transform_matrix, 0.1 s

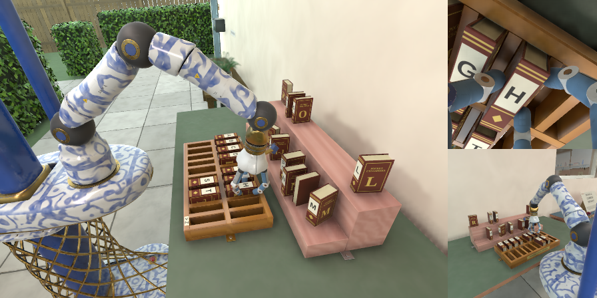R 543 -130 928, -15 8 -99, -1 -100 -8, 40, tips 0 -26 146, 25 14 147, -25 14 147. Base. Camera 430 -666 1430, 8 83 -55, 99 -14 -7
matrix: 0.989 -0.011 -0.147 0.543 0.001 -0.996 0.084 -0.130 -0.147 -0.084 -0.986 0.928; gripper: 0.040; thumb: 0.000 -0.026 0.146; index: 0.025 0.014 0.147; middle: -0.025 0.014 0.147
base: 0.000 0.000 0.000

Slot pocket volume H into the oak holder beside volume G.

matrix: 0.989 -0.011 -0.147 0.543 0.001 -0.996 0.085 -0.130 -0.147 -0.084 -0.986 0.928; gripper: 0.042; thumb: 0.000 -0.027 0.147; index: 0.026 0.014 0.147; middle: -0.030 0.014 0.148
